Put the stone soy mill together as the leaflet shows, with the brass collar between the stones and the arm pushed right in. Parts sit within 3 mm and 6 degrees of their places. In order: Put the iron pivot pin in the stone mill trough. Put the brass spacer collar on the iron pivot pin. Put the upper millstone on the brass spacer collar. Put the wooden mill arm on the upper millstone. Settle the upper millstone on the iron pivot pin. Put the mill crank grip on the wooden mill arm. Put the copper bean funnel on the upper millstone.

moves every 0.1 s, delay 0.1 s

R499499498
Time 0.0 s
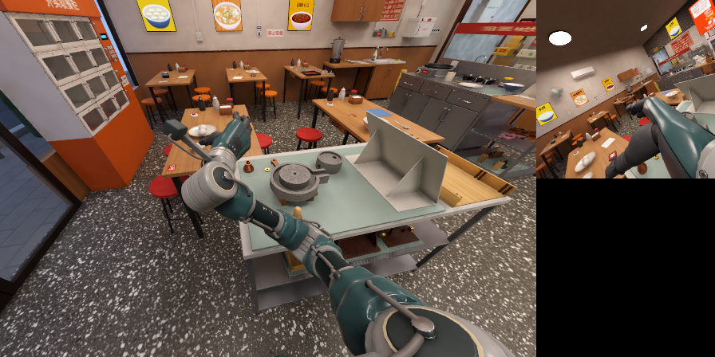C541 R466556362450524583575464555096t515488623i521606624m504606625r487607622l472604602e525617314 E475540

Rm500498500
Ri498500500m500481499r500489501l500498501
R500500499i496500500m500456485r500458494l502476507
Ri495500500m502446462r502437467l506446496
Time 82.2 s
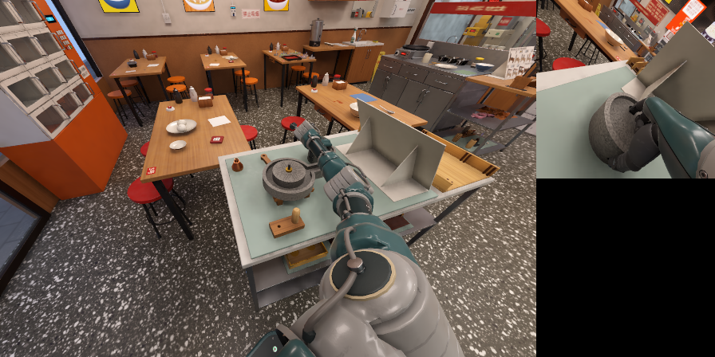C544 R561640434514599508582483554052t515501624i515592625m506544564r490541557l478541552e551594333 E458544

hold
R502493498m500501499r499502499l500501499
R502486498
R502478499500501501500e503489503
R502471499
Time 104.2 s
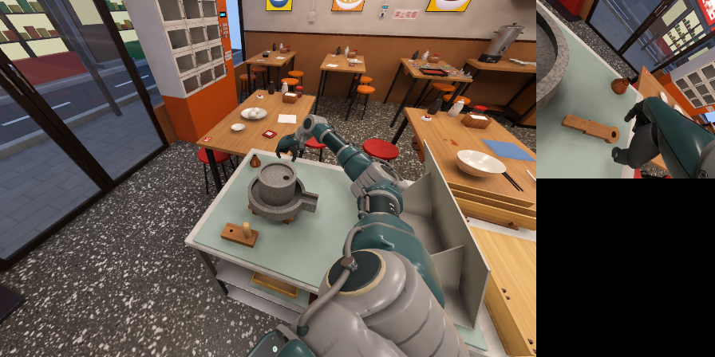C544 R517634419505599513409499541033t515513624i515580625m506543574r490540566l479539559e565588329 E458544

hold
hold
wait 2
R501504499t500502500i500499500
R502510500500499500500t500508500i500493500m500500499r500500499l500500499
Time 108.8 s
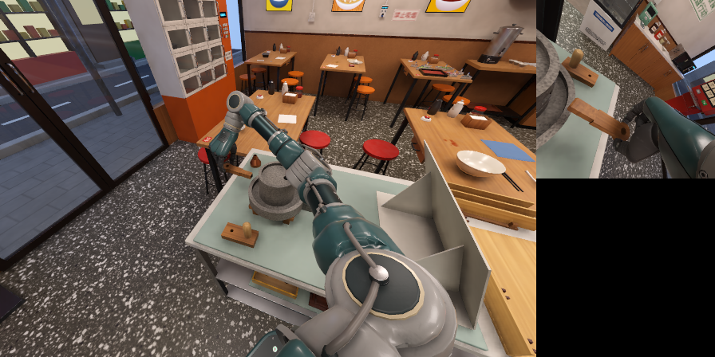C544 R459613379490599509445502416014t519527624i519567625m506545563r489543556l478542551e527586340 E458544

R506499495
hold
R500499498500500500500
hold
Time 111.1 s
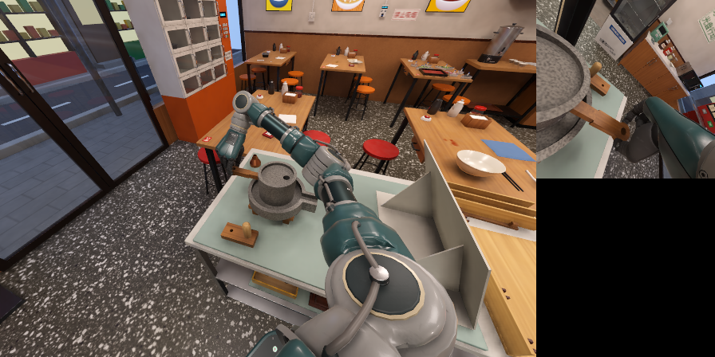C544 R466612374485598508459501409014t519527624i519567625m506545563r489543556l478542551e537583340 E458544

hold
hold
R500500498
hold
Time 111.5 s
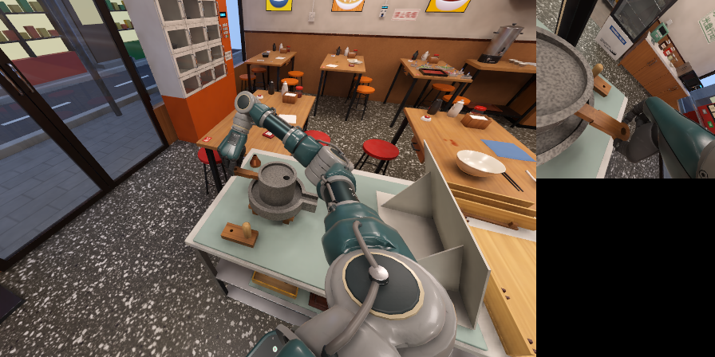C544 R467612374485599508459501409014t519527624i519567625m506545563r489543556l478542551e537583340 E458544

hold
hold
R508499496
R516499493
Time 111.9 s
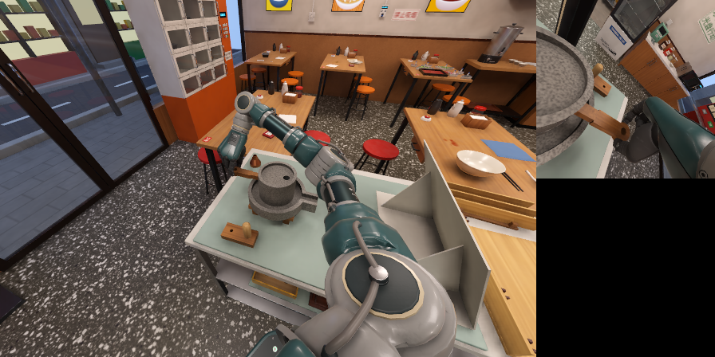C544 R468612373485599508459501409014t519527624i519567625m506545563r489543556l478542551e539583340 E458544

R518499493
R514499494
R508499496
R505499497
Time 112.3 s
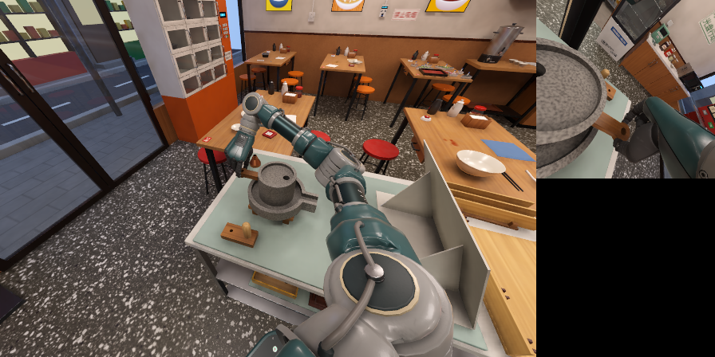C544 R473612371485598508459501409014t519527624i518567625m506545563r489543556l478542551e545584338 E458544

hold
hold
hold
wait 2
R502499497
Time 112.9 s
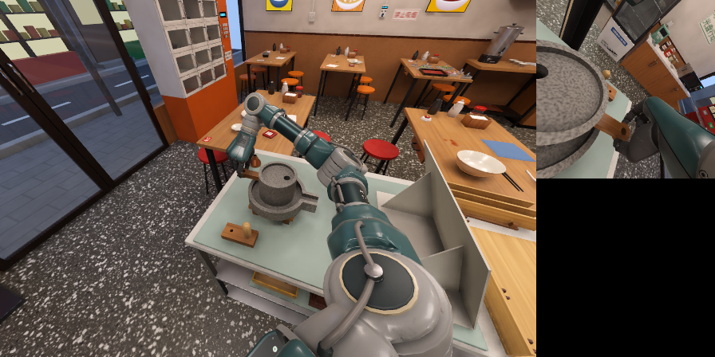C544 R474612371485599508459501409014t519527624i518567625m506545563r489543556l478542551e545583338 E458544

R503499497
hold
hold
hold
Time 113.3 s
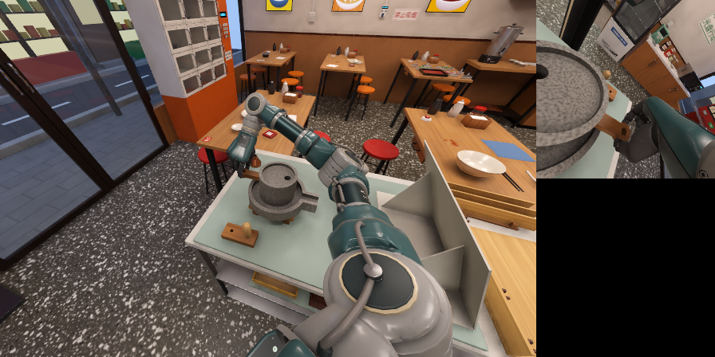C544 R475612371485598508458501409014t518527624i518567625m506545563r489543556l478542551e546583338 E458544

hold
hold
R504499497
R505499497
hold
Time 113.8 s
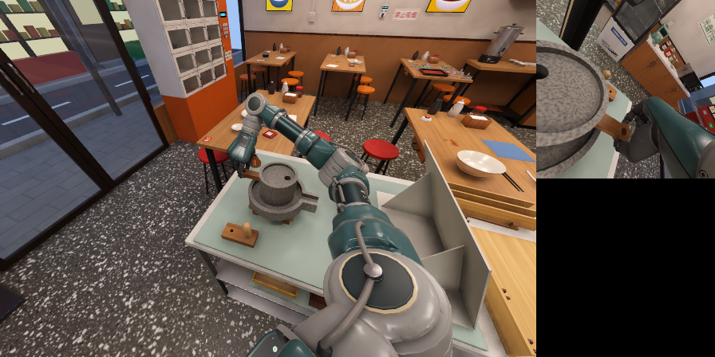C544 R476612371485598508458501409014t517527624i518567625m506545563r489543556l478542551e547583338 E458544

hold
hold
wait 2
R502498498t503516495i500484495
R502497498t500499500i500501500
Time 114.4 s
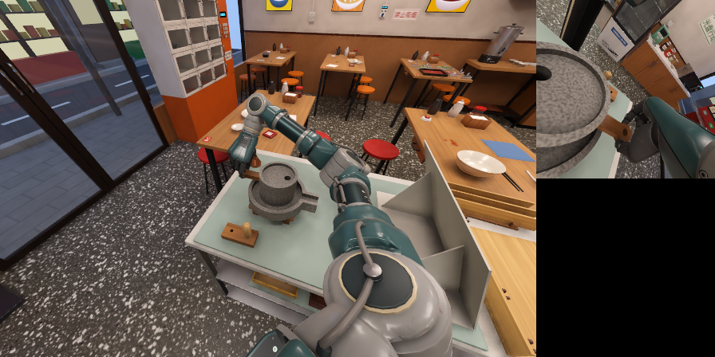C544 R476612371485598508459501409014t515527624i518567625m506545563r489543556l478542551e547583338 E458544

hold
Rt501499500i501502500
Rt501499500i501501500
R500498498t501498500i501502500
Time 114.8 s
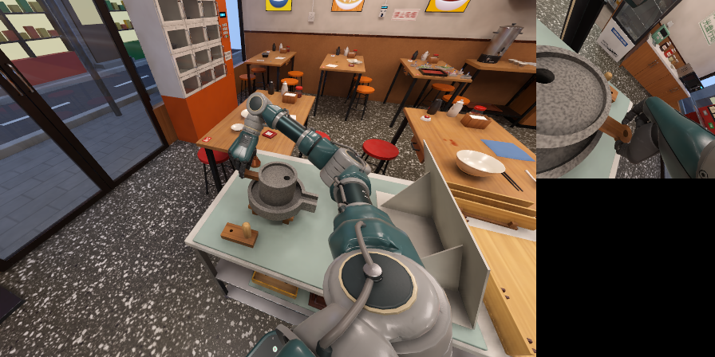C544 R476611371485599508459501409018t515525624i519570625m506545563r489543556l478542551e547583338 E458544

R501490497t500489500i499509500m500499504r500500503l501499503
R502481497t500488500i498511500m500498507r500499504
R503476497t499492500i497508500m500498507r500498507l501498506
R504476496i498502500m500500506e503487502
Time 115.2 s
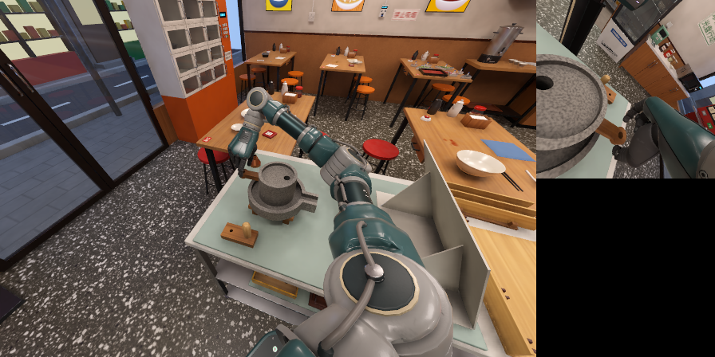C544 R477605370485598508459501409033t515514624i517580625m506543569r490541560l478540555e547581338 E458544

R503484497m500500504r500500503l500500503
Ri499500500m500500503r500500502l500500502
Rr500500502
hold
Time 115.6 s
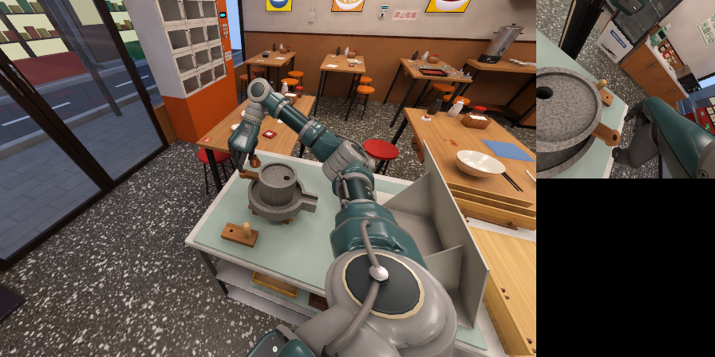C544 R478602370485599508459501409033t515513624i515580625m506543574r490541564l478539558e548579339 E458544

Rr500500501l501500501
Rt500494501i500508499m500501505r500500502
Rt499478499i501523496m498512523r500499512l501498505
Rt499464493i504539488m497546540r497522541l499506529
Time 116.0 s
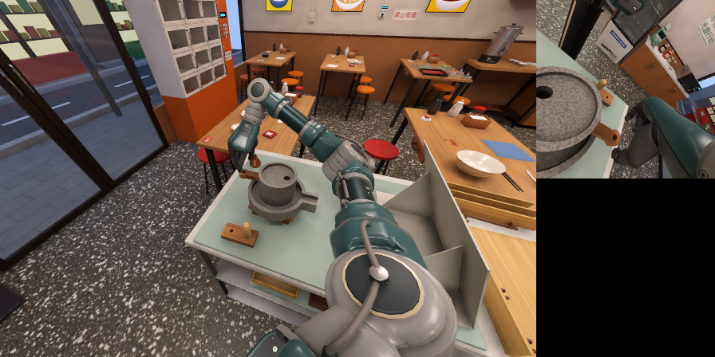C544 R478602370485599508459501409048t514505625i515590624m506545583r490540569l479538561e548579339 E458544

Rt501460483i505537485m498577529r495565545l494539545
Rt502473484i504522489m500572507r496582524l490580522
Rt500487489i503511492m501542492r500560499l491574495
Rt500495495r503525492l496544478
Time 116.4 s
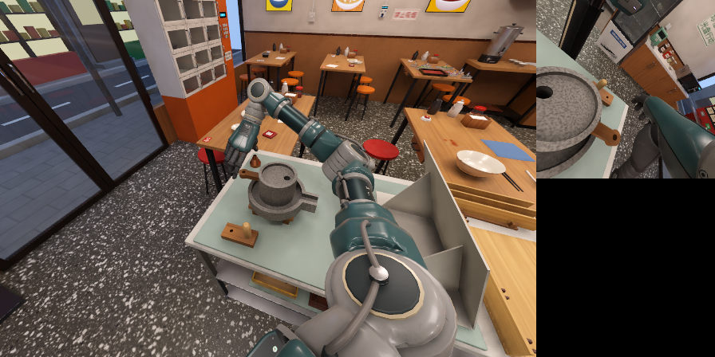C544 R478602370485599508459501409096t515465609i520627610m504627610r486618611l470610597e548579339 E458544

Rt500498498r502513493l500513488
R501499498500501500500i500501499l501505494
R508498496499505499500t500500499
R517497492498511497500l500501499
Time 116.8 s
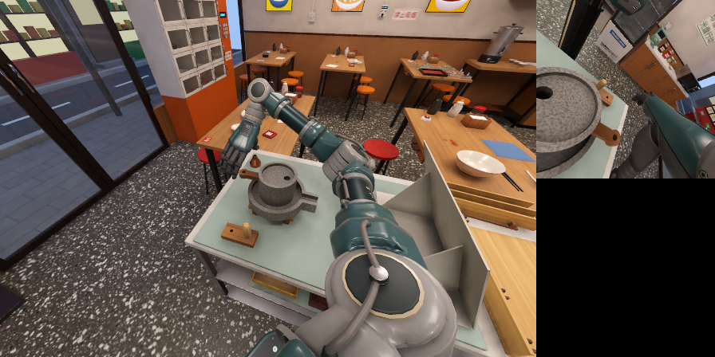C544 R479601369486599508456501410096t515464607i521630607m504630608r487631604l469624584e550579338 E458544

R531495488496518496500
R541493486495524495500
R545492485495526494500
R542492485495525495500l500501499
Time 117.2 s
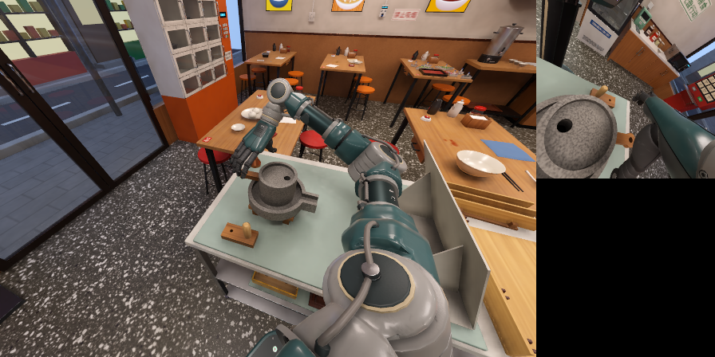C544 R494599365495600505431500428096t515464606i521630607m504630608r488631604l469625584e568574331 E458544

R532494487496520496500
R521496491497513497500
R512498495498507498500
R506499498499504499500
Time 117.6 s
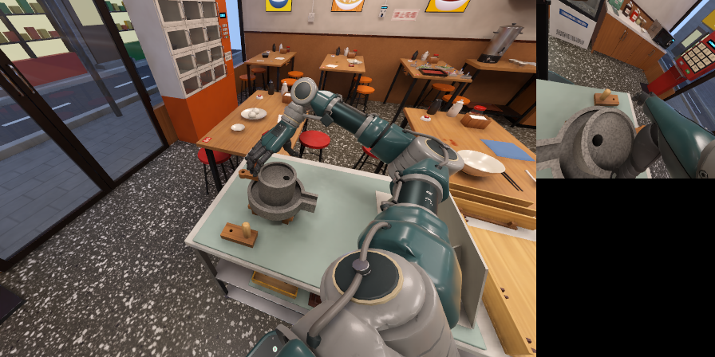C544 R504598361500600501417500444096t515464606i521630607m504630608r488631604l469625583e580566323 E458544

R503499498
hold
R500499498
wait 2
R500505499
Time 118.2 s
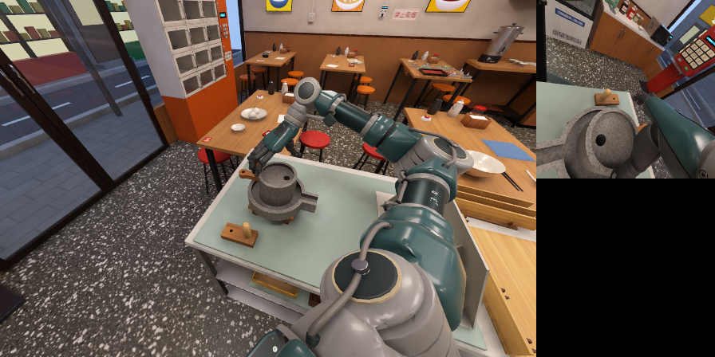C544 R505598361500600500416500446096t515464606i521630607m504630608r488631604l469625583e581565323 E458544

R501512499
R502517498
R502518498
R501516498
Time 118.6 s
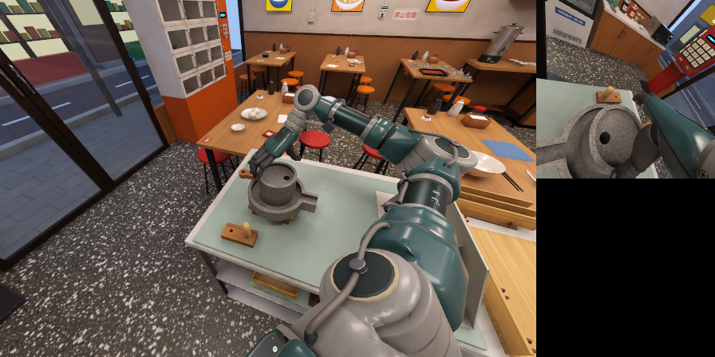C544 R506604361500600500416500446096t515464606i521630607m504630608r488631604l469625583e583564322 E458544

R500513499t500503503i500497503m500497503r500497503l501497503
R499508499t500504505i500495504m500495504r500495505l501496505
Ri500496504m500495504r500495504l501497504
Rt500503503i500496504m500495504r500494504l501498503
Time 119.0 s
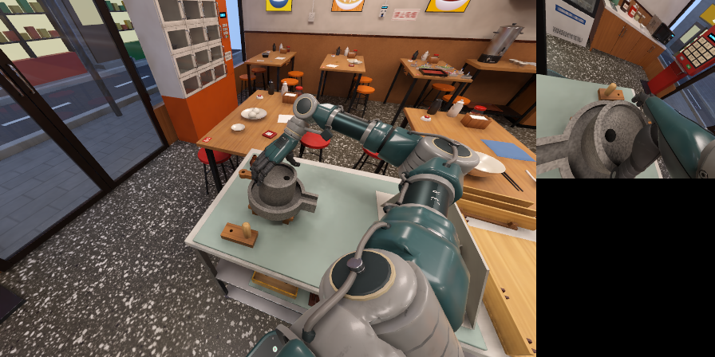C544 R506608361500600500416500446096t515467611i521625611m504626612r488627609l470622587e583564321 E458544

Rt500503502i500496504m500496504r500494504l501496504
Rt500504502i500494504m500496504r500496504l501496505
R500500499t500503502i500493505m500495504r500496503l501496504
Rt500503502i500494504m500494504r500495503l501496504
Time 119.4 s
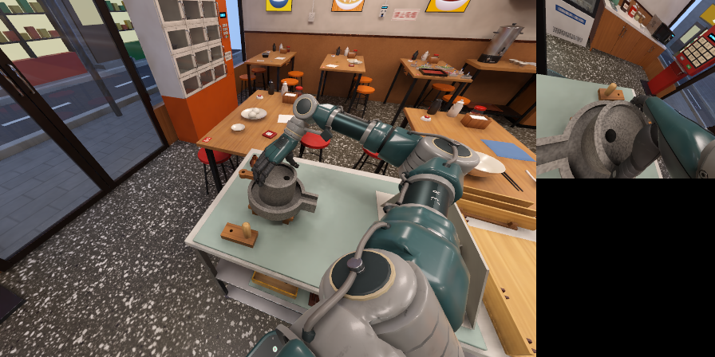C544 R506608361500600500416500446096t515472613i521620615m504621617r488621613l472617592e583564321 E458544

Ri500500499m500499500r500495504l500495505
R501500499500500500500t500503502i500501499r500496503l500495504
Rt500503502i500501499r500496503l500495504
Rt500504503r500494503l500496503
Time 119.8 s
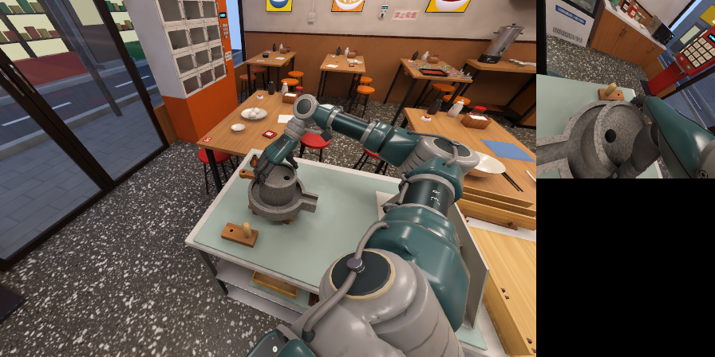C544 R506608361500600500416500446096t515475616i521621615m504621617r488615617l472611598e583564321 E458544

Rt500504502r500499500l500496503
Rt500506503i500497502m500498501l500502498
R499499499500505500500t500512504i500492503m500495501r500499500
R498499500500509500500t501521506i499487505m500492502r500496502
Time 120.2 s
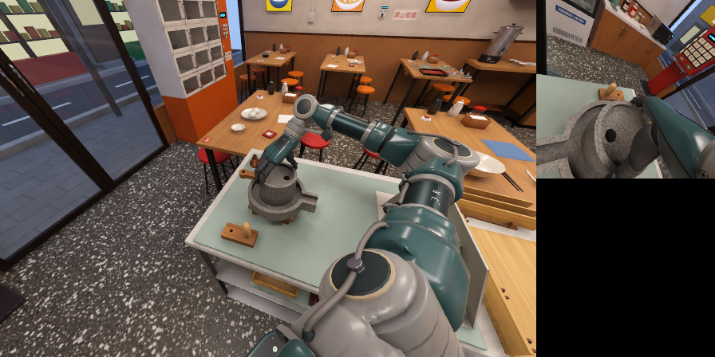C544 R506608361500600500415500448096t515478618i522619616m504620617r488615617l472608599e583564321 E458544

R498499500500508500500t501525506i499487505m500491502r500495502
R498499500i499487506m500491503r500495502
R498500500500497500500t500523506i499486506r500494502
R498499500500493500500t499523506m500491503
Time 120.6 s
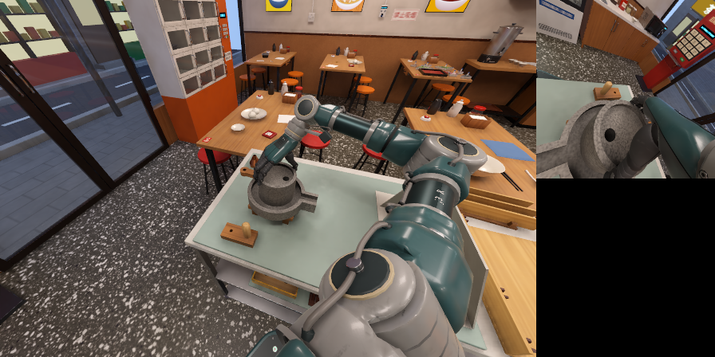C544 R505608361500600500412500452096t517480618i522619616m504619617r487614618l473608599e583563321 E458544

R499499500500494500500t497523506
R499500499500496500500
hold
hold
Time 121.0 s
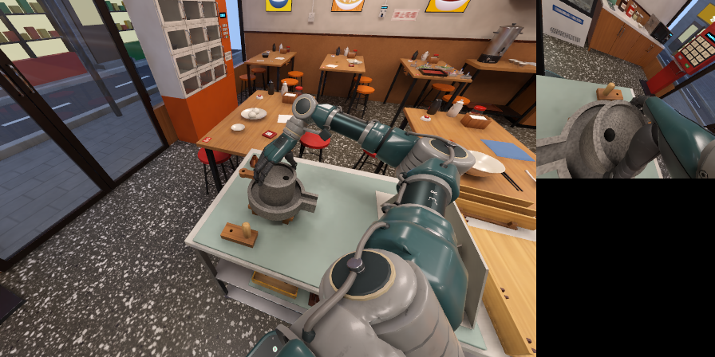C544 R505608362500600499415500447096t517480618i522618616m504619618r487613618l473608599e582565322 E458544

R500500499t496523506i499487505m501492502r501496501
hold
hold
R499500499501495500500
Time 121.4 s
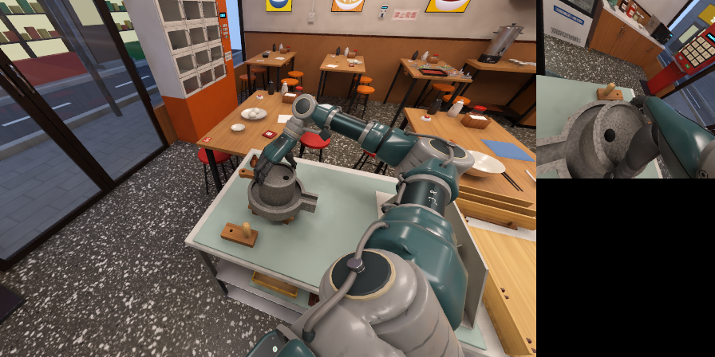C544 R505608362500600499415499447096t516480618i522618616m504619618r488613617l473608599e582565322 E458544

R499500499501491500500
R499500499500492500500
hold
R499500498500502500500
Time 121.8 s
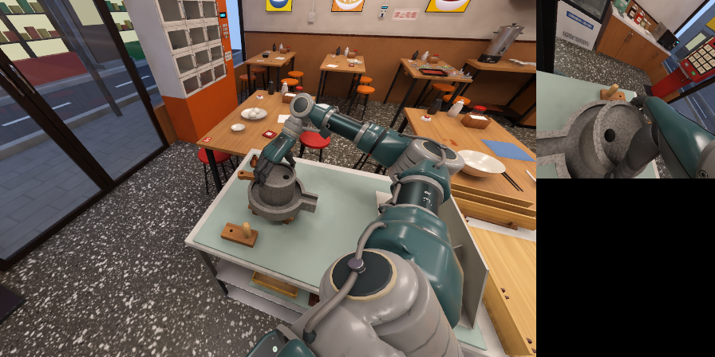C544 R505608362500600500421499439096t516480618i522618616m504619618r488613617l472609599e580568324 E458544

R499500498500507500500
R499500498500507500500
R499500499
hold
